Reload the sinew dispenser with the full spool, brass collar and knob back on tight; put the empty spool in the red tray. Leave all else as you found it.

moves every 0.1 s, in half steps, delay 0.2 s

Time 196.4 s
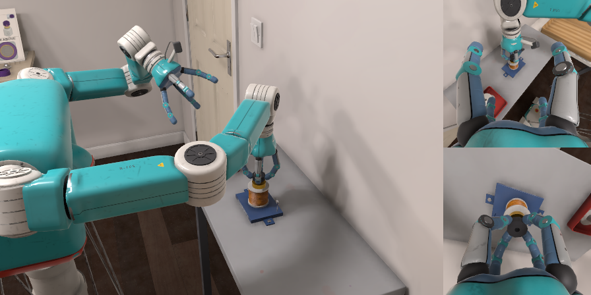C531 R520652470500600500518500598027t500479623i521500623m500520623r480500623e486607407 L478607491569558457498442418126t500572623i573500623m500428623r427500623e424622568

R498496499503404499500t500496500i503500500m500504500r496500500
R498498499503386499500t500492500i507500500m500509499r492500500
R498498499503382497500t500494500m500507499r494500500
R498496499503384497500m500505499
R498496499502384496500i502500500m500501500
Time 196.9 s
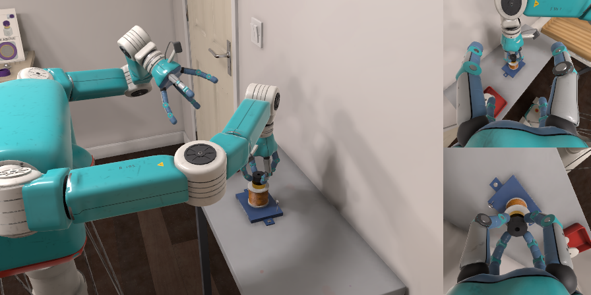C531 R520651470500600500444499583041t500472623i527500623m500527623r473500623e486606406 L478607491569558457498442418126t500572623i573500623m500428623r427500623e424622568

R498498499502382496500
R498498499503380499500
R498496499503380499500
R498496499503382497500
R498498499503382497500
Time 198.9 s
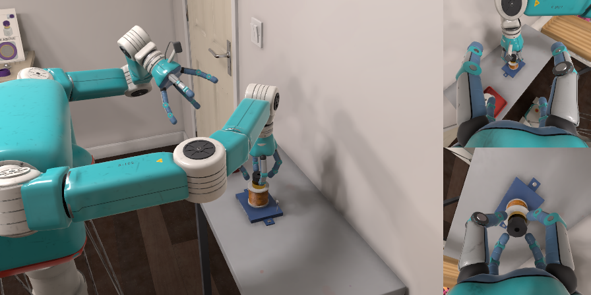C531 R520651470500600500594500534046t500470623i530500623m500530623r471500623e486604406 L478607491569558457498442418126t500572623i573500623m500428623r427500623e424622568

R498496499501434498500
R498496499501478498500
hold
R498498499500500500500
Rt500504500i495500500m500496500r504500500
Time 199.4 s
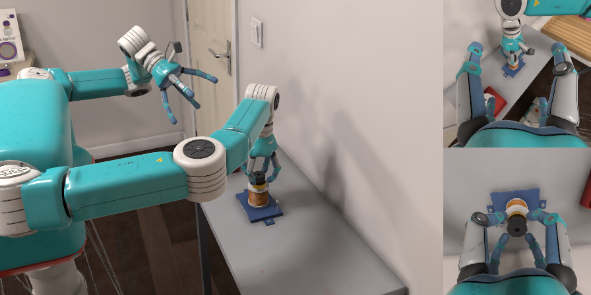C531 R520651470500600500555500584046t500470623i530500623m500530623r471500623e486604406 L478607491569558457498442418126t500572623i573500623m500428623r427500623e424622568

R498496499500502500500t500505500i494500500m500495500
R498496499500506500500t500505500m500495500r505500500
R498496499500508500500t500505500i494500500m500495500r505500500
R498498499500508500500t500505500i494500500m500495500r505500500
R498498499500506500500t500505500i494500500m500495500r505500500
R498496499500514500500t500505500i496500500m500495500r505500500
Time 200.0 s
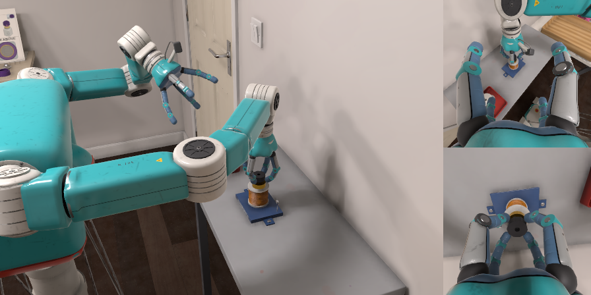C531 R520651470500600500557500582036t500475623i524500623m500525623r475500623e486604406 L478607491569558457498442418126t500572623i573500623m500428623r427500623e424622568

R500496500499554502500t500502499i497500498m500498499r501500499
R500498500497596501500t500509496i486500493m500487494r512500495
R498498499497614501500t500516491i475500486m500477487r522500488
R498496499497618501500t500521488i470500482m500472483r528500483e501508503
R498496499497616503500t500520489r527500484
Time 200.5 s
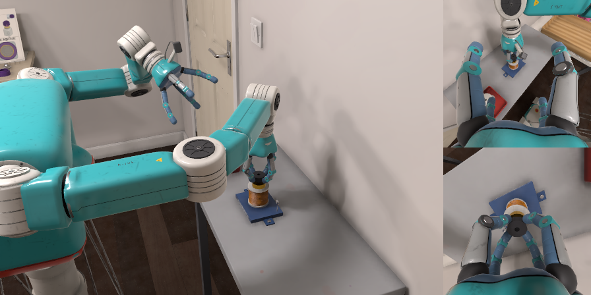C531 R520651470500600500585500552029t500479623i521500623m500521623r478500623e486604406 L478607491569558457498442418126t500572623i573500623m500428623r427500623e424622568

R498496499497618503500t500514493i479500489m500480490r519500490
R498496499497618501500m500481491r519500491
R498496499497616501500i479500490
R498496499497616501500
R498496499497618503500
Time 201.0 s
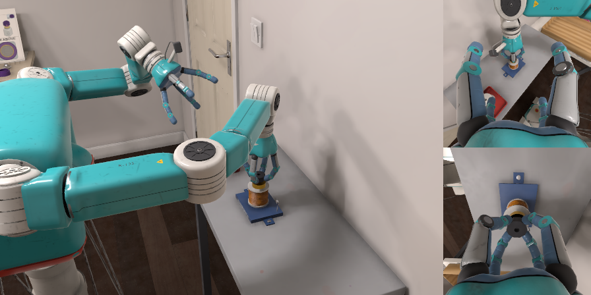C531 R520652470500600500578500437027t500480623i520500623m500520622r479500623e486605406 L478607491569558457498442418126t500572623i573500623m500428623r427500623e424622568

R498496499497618503500
R498496499497618501500
R498496499497620501500
R498496499497620503500
R498496499497618503500
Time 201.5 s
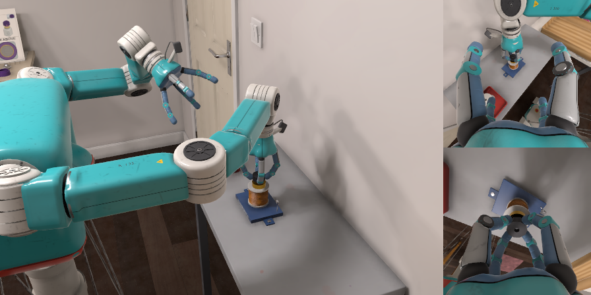C531 R520652470500600500478500403027t500480623i520500623m500520623r479500623e486605406 L478607491569558457498442418126t500572623i573500623m500428623r427500623e424622568

R498496499497616501500e500510500
R498496499497618501500
R498496499498618504500
R498496499497618503500
R498496499497618501500
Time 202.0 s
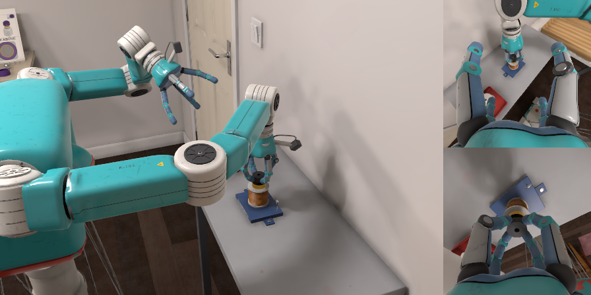C531 R520652470500600500403500477027t500480623i520500623m500521623r479500623e486606406 L478607491569558457498442418126t500572623i573500623m500428623r427500623e424622568

R500496500497616501500i480500490m500480490r520500490
R500496500499618502500
R500496500497618503500t500514493i478500489m500478489r521500489
R500496500497620503500t500516492i475500487m500476487r524500487
R500496500497618501500t500518490i473500484m500473484r526500484
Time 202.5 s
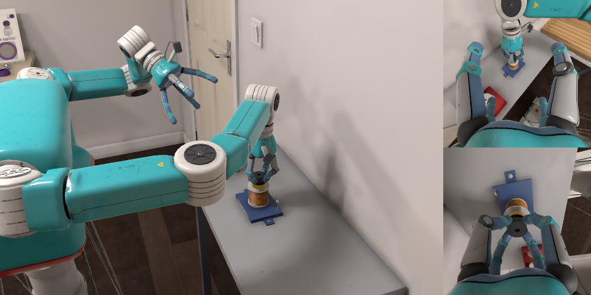C531 R520652470500600500437500578027t500480622i520500623m500521623r479500623e486607406 L478607491569558457498442418126t500572623i573500623m500428623r427500623e424622568

R500496500497610501500t500519490i471500483r527500484
R500496500500568500500m500473484
hold
hold
R500496500500500500500
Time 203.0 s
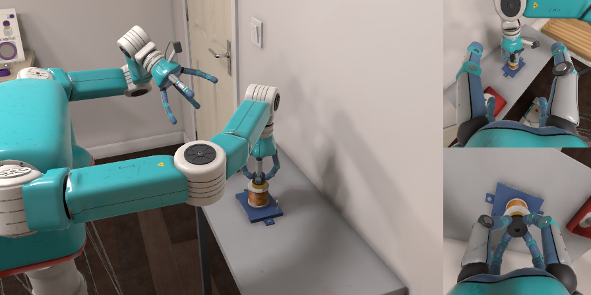C531 R520652470500600500518500598027t500480623i520500623m500520623r480500622e486607406 L478607491569558457498442418126t500572623i573500623m500428623r427500623e424622568

hold
Rt500515493i478500488m500479489r521500489
R500494500500496500500t500505498i492500497m500492497r508500497
R500494500500494500500t500499500i501500500m500501500r499500500
R500494500501490498500t500498500i502500500m500502500r498500500
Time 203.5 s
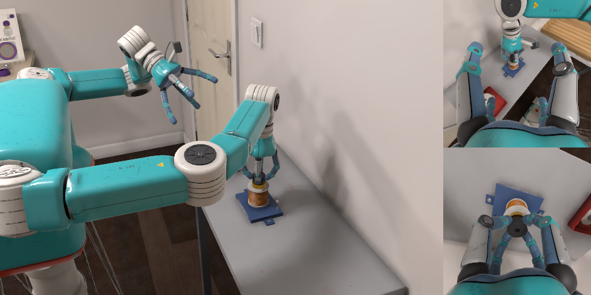C531 R520652470500600500519500598027t500480623i520500623m500520623r480500622e486607407 L478607491569558457498442418126t500572623i573500623m500428623r427500623e424622568

R500496500503478499500t500497500i503500500m500503500r497500500
R498496499503440499500t500496500i503500500m500504500r496500500
R498496499503402499500t500493500i507500499m500507500r493500500
R498496499503386499500i507500499
R498498499503384497500i505500499
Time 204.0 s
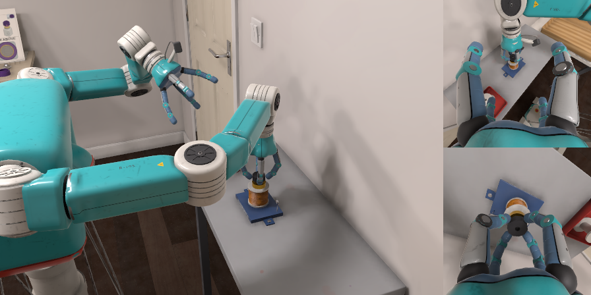C531 R520651470500600500484500599036t500475623i525500624m500524623r476500623e486606406 L478607491569558457498442418126t500572623i573500623m500428623r427500623e424622568

R498498499503384497500t500499500i502500500
R498498499502382496500
R498498499503382497500
R496498498503384499500
R496496498503382499500
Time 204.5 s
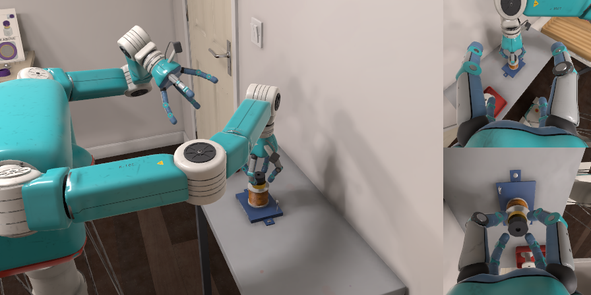C531 R520652470500600500405500530046t500470623i530500623m500529623r471500623e486606406 L478607491569558457498442418126t500572623i573500623m500428623r427500623e424622568

R497496501503382497500
R498498499503382497500
R499498497503384497500
R498496499503382497500
R500496500503382497500
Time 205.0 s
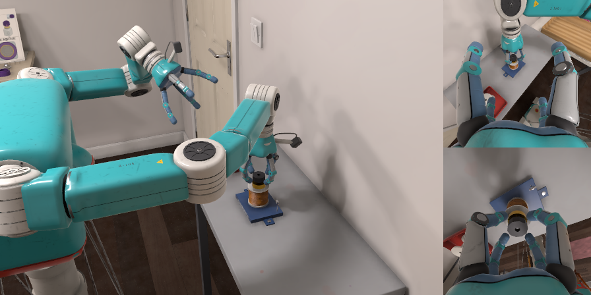C531 R520652470500600500431500427046t500470623i530500623m500529623r471500623e486605406 L478607491569558457498442418126t500572623i573500623m500428623r427500623e424622568

R500496500503384499500
R498496499503384499500
R498496499503382497500
R498498499503382497500
R498498499503382497500
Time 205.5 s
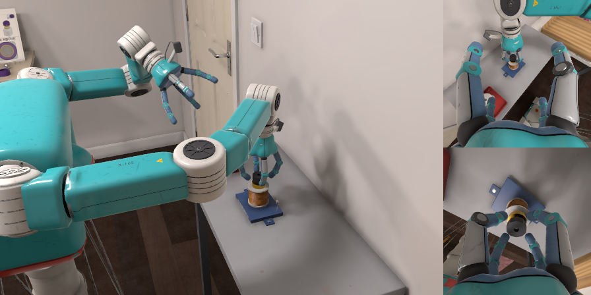C531 R520651470500600500535500407046t500470623i530500623m500529623r471500623e486605406 L478607491569558457498442418126t500572623i573500623m500428623r427500623e424622568

R497496501503382499500
R498496499503382499500
R498496499503382499500
R498498499503382497500
R498498499503382497500
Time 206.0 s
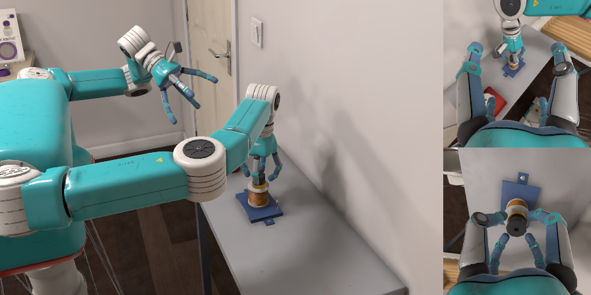C531 R520651470500600500598500480046t500470623i530500623m500529623r471500623e486604406 L478607491569558457498442418126t500572623i573500623m500428623r427500623e424622568

R498498499503384499500
R498496499503392499500
R498496499503432499500
hold
hold
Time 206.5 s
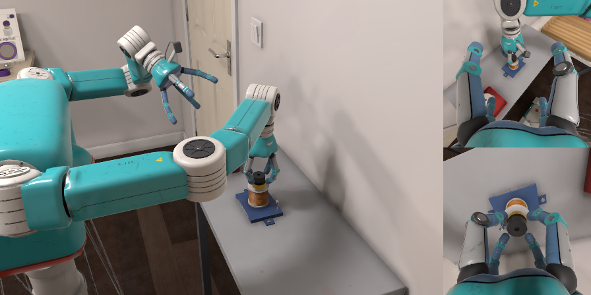C531 R520652470500600500558500582046t500470623i530500623m500529623r471500623e486604406 L478607491569558457498442418126t500572623i573500623m500428623r427500623e424622568

hold
R498496499498502499500t500505500i495500500m500495500r504500500
R498496499498504499500
R496498500500506500500t500505500
R496498500500508500500t500505500i495500500m500495500r504500500
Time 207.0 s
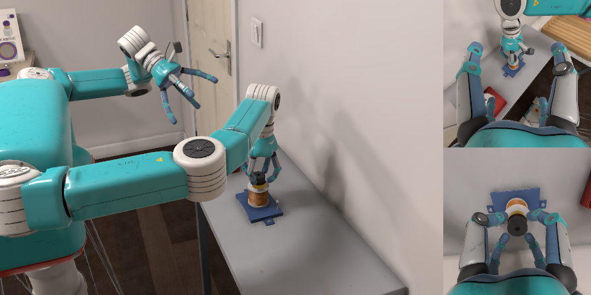C531 R520651470500600500556500583040t500474623i527500623m500527623r473500623e486604406 L478607491569558457498442418126t500572623i573500623m500428623r427500623e424622568

R498496499500508500500t500505500i495500500m500495500r504500500
R498496499500516500500t500505500m500495500r504500500
R498498499500554500500t500501500i495500500m500495500r504500500
R498498499497594501500i495500500m500499500r504500500e499508497
R498498499497614501500t500505498i495500498m500494498r504500499
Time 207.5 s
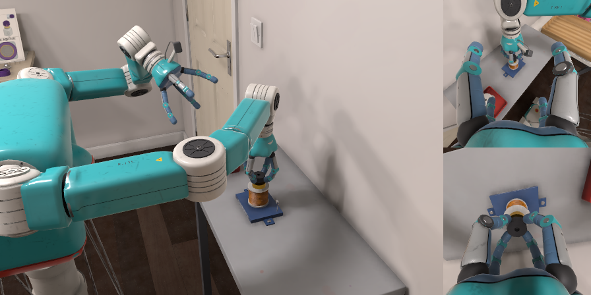C531 R520651470500600500572500569030t500478624i522500623m500522624r477500623e486604406 L478607491569558457498442418126t500572623i573500623m500428623r427500623e424622568

R498498499497618503500t500513494i485500492m500483492r515500493
R498498499497618503500t500520490i476500486m500473485r525500486
R498498499497618501500t500521488i473500483m500471482r528500483
R498496499497618501500t500521489i474500484r527500484
R498496499497618501500t500520489i474500485m500472483
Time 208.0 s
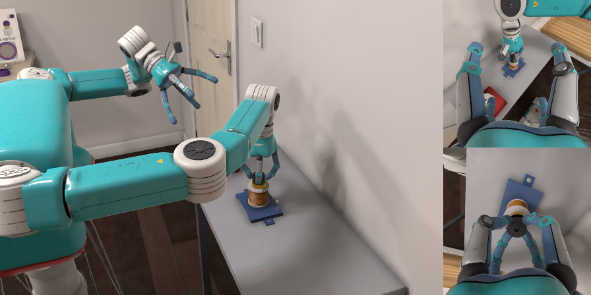C531 R520652470500600500594500466027t500480623i520500622m500520623r479500622e486605406 L478607491569558457498442418126t500572623i573500623m500428623r427500623e424622568

R498496499497618501500r526500485
R498496499497618501500
R498496499497618501500e499510502
R498496499497618503500
R498496499497620503500
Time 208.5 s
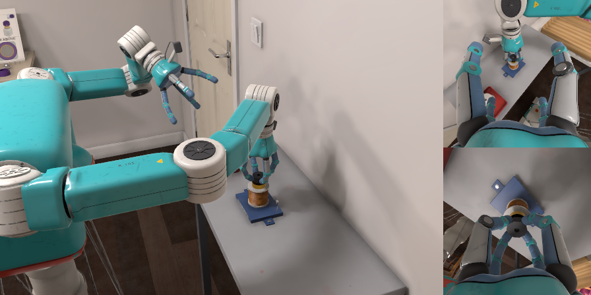C531 R520652470500600500511500401027t500480623i520500622m500520623r479500622e486606406 L478607491569558457498442418126t500572623i573500623m500428623r427500623e424622568

R498496499497620501500
R498496499497618501500
R498496499497618501500
R498496499497618503500
R498496499497618503500
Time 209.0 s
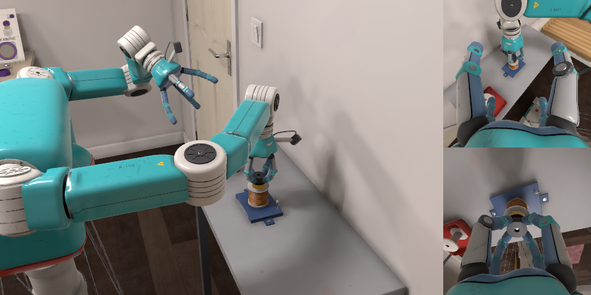C531 R520652470501600500415500447026t500480623i520500622m500520623r479500622e486606406 L478607491569558457498442418126t500572623i573500623m500428623r427500623e424622568

R497496501497618503500
R497496501497618501500
R497496501499620502500
R498496499499618502500
R500496500498618504500
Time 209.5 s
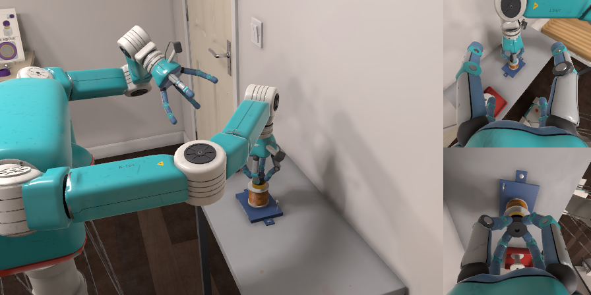C531 R520652470500600500416501554026t500480623i520500622m500520623r479500622e486606406 L478607491569558457498442418126t500572623i573500623m500428623r427500623e424622568

R500496500497618503500
R500496500497618501500
R500496500497610501500
R500496500499568502500
R500496500502524501500
